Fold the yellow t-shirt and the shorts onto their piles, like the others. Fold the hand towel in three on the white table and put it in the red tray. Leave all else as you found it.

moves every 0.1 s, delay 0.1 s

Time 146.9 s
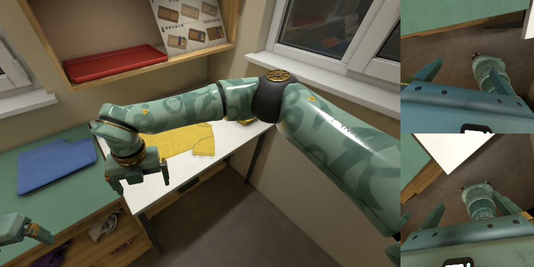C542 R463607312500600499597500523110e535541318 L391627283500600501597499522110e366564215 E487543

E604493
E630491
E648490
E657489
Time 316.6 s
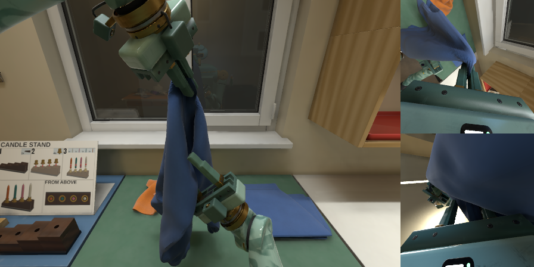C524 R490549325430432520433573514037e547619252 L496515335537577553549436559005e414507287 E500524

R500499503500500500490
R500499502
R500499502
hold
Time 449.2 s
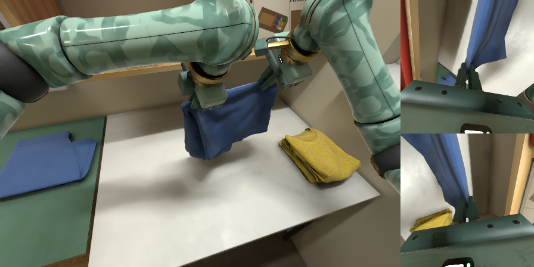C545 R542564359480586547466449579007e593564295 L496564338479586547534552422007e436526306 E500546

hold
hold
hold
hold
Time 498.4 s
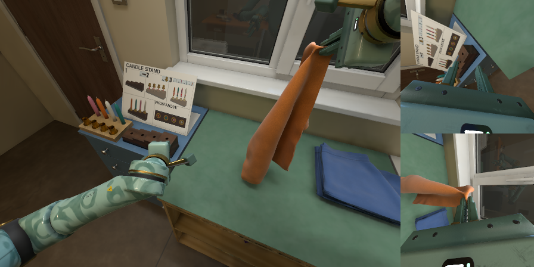C545 R566536346509559581507419558004e622533277 L475613338501562578500578438040e409600270 E500546

L500500500
hold
hold
hold
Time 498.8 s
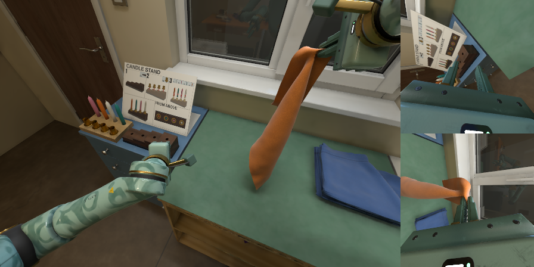C545 R566536346509559580507419558004e622533277 L475613338501562578500578438040e410601269 E500546

R498497499500498499500
R495495500500495500500
R492493500500492500500
R490491500501490500500
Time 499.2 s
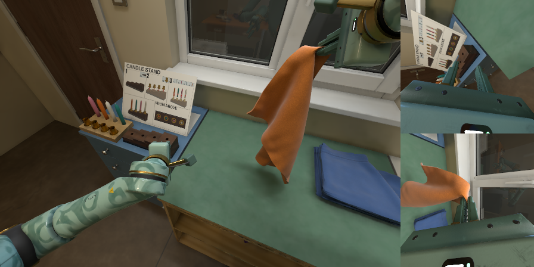C545 R564535346505559581504419559004e622533277 L475613338501562578500578438040e410601269 E500546

R488488500501488500500
R486488501501487500500
R485488501501486500500
R485488500502486500500
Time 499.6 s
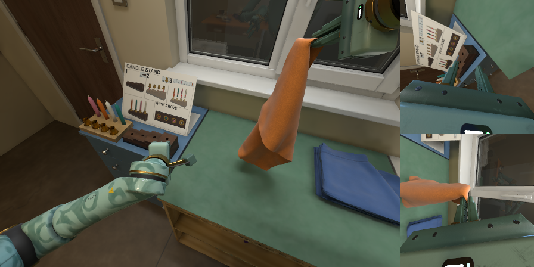C545 R559530347491558581494419558004e622533277 L475613338501562578500578438040e410601269 E500546

R485489500502486501500
R485490500501486501500
R485490500501486500500
R485490501501486500500
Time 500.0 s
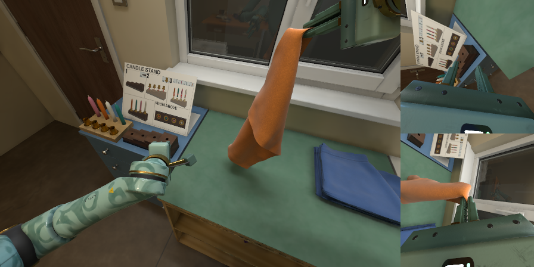C545 R553526347474557578483418554004e622534278 L475613338501562578500578438040e410601269 E500546

R484492501501486500500
R484492500501486501500
R484494500501486501500
R484495500502486500500
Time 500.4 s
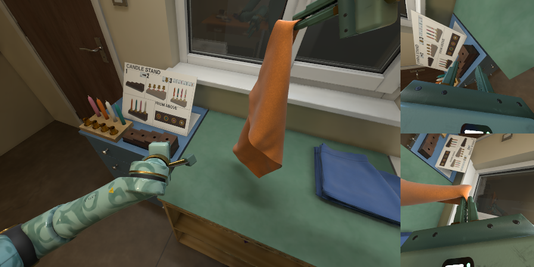C545 R545522348457556571472417548004e619536281 L475613338501562578500578438040e410601269 E500546

R485496500502486500500
R484496500501486501500
R484497500500486500500
R484497500500486500500
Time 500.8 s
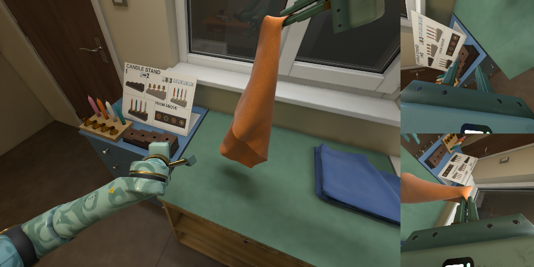C545 R539521348444555563464416541004e617538284 L475613338501562578500578438040e410601269 E500546

R484498500500486500500
R484499500500486500500
R484499500501486500500
R484499500501487500500
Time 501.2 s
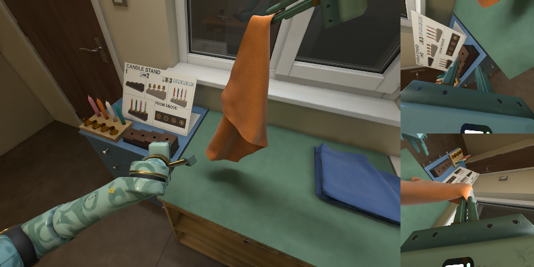C545 R532521348432555548455416532004e612539289 L475613338501562578500578438040e410601269 E500546

R484498500500487500500
R483498500500486501500
R483499501500486500500
R484499501500486500500
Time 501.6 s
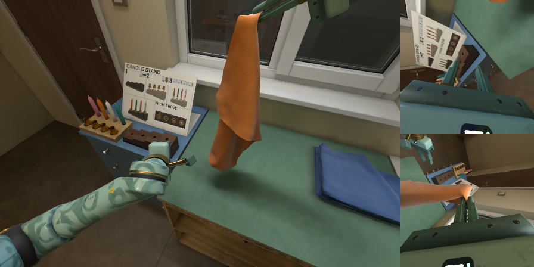C545 R526520349424554535451416524004e607540293 L475613338501562578500578438040e410601269 E500546

R484499500501486500500
R484499500501487500500
R485499500500488500500
R487499500500489500500
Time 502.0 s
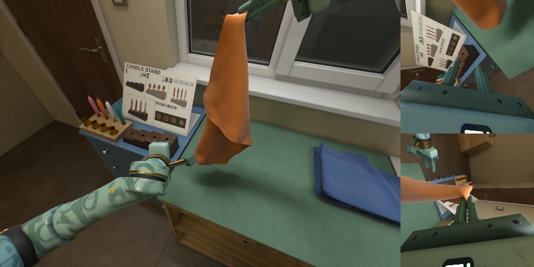C545 R519520349418554520447416513004e600540298 L475613338501562578500578438040e410601269 E500546

R490499500500492500500
R494499500500495500500
R497499500501497500500
hold
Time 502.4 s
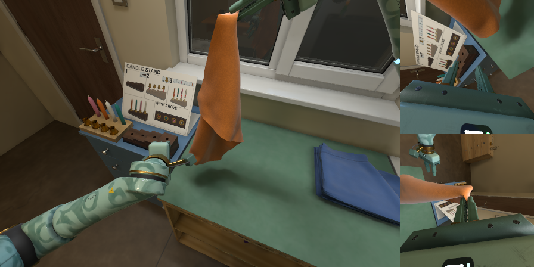C545 R515520350417554511446416508004e594538301 L475613338501562578500578438040e410601269 E500546

hold
hold
hold
hold
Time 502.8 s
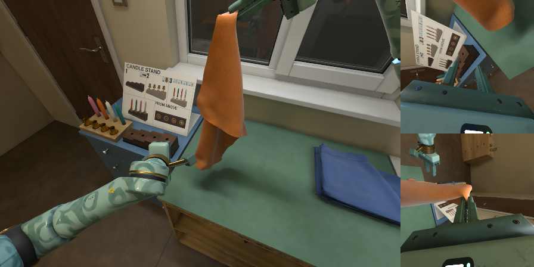C545 R515520350417554511446416507004e594538301 L475613338501562578500578438040e410601269 E500546

R501500499
hold
R501499499
hold
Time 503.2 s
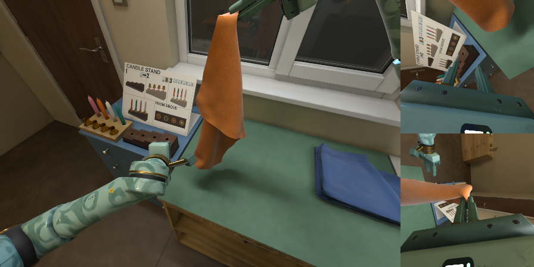C545 R515520350417554511446416507004e594539301 L475613338501562578500578438040e410601269 E500546

hold
hold
hold
hold
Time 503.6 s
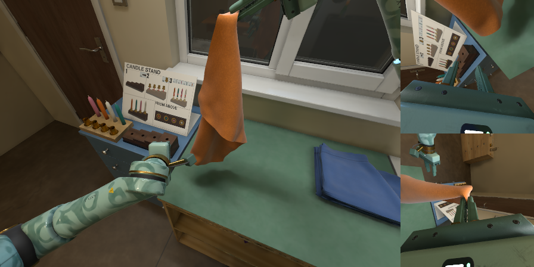C545 R515520350417554511446416507004e594539301 L475613338501562578500578438040e410601269 E500546

hold
hold
hold
hold
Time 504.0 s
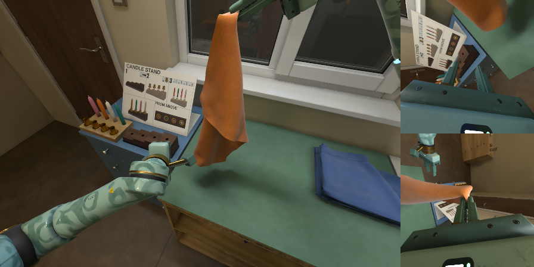C545 R515520350417554511446416507004e594539301 L475613338501562578500578438040e410601269 E500546

hold
hold
hold
hold
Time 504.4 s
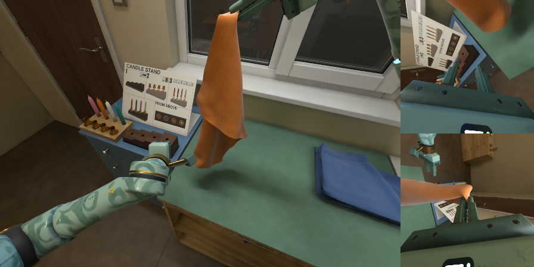C545 R515520350417554511446416507004e594539301 L475613338501562578500578438040e410601269 E500546

hold
hold
hold
hold
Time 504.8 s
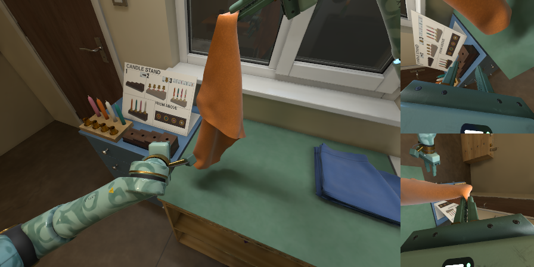C545 R515520350417554511446416507004e594539301 L475613338501562578500578438040e410601269 E500546

hold
hold
hold
hold
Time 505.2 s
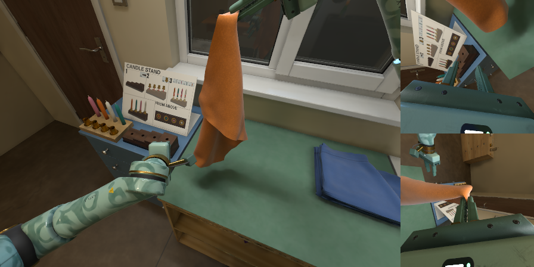C545 R515520350417554511446416507004e594539301 L475613338501562578500578438040e410601269 E500546

hold
hold
hold
hold
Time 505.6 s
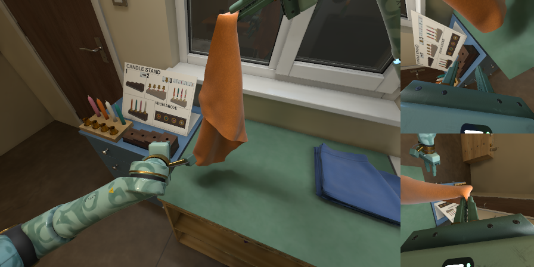C545 R515520350417554511446416507004e594539301 L475613338501562578500578438040e410601269 E500546

hold
hold
hold
hold
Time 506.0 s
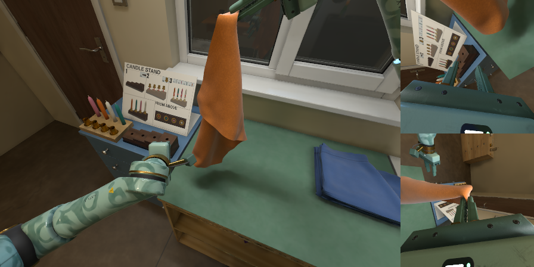C545 R515520350417554511446416507004e594539301 L475613338501562578500578438040e410601269 E500546

hold
hold
hold
hold
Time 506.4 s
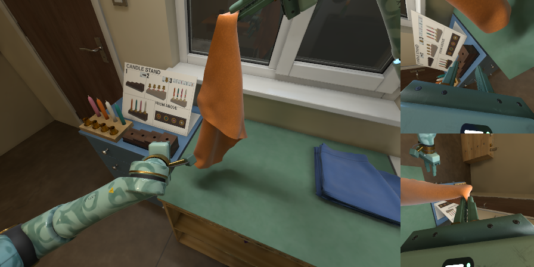C545 R515520350417554511446416507004e594539301 L475613338501562578500578438040e410601269 E500546

hold
hold
hold
hold
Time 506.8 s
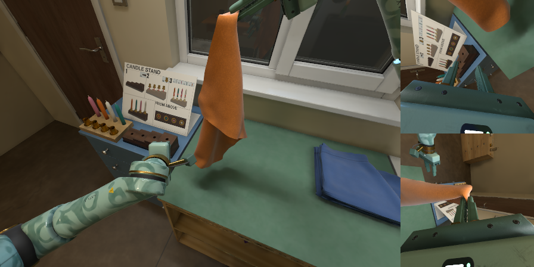C545 R515520350417554511446416507004e594539301 L475613338501562578500578438040e410601269 E500546

hold
hold
hold
hold
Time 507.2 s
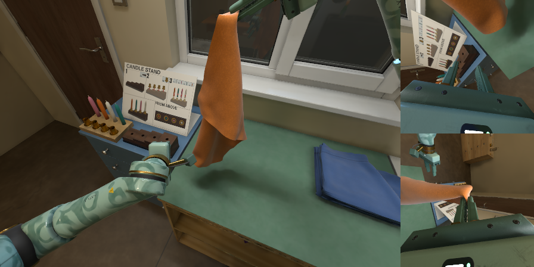C545 R515520350417554511446416507004e594539301 L475613338501562578500578438040e410601269 E500546

hold
hold
hold
hold
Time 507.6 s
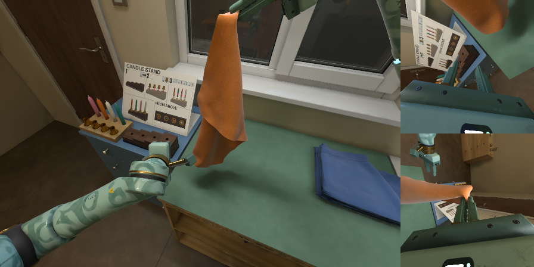C545 R515520350417554511446416507004e594539301 L475613338501562578500578438040e410601269 E500546

hold
hold
hold
hold
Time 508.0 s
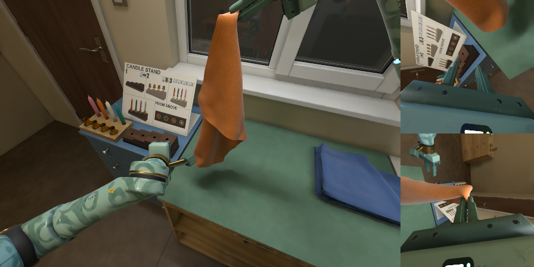C545 R515520350417554511446416507004e594539301 L475613338501562578500578438040e410601269 E500546

hold
hold
L498497499499500498500
L496494498499501495503
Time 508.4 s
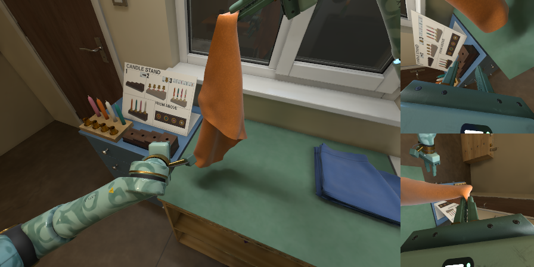C545 R515520350417554511446416507004e594539301 L474613338502563578501578437040e409600269 E500546

L494490497498501492500
L492487496497501489504
L492485496497502486500
L492483496497502485503
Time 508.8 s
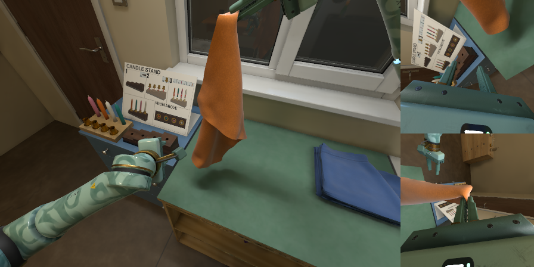C545 R515520350417554511446416507004e594539301 L471608337513564575511575434047e402598267 E500546

L492482497496502485500
L493482497496503484503
L494482498496503484500
L495482497496502484504
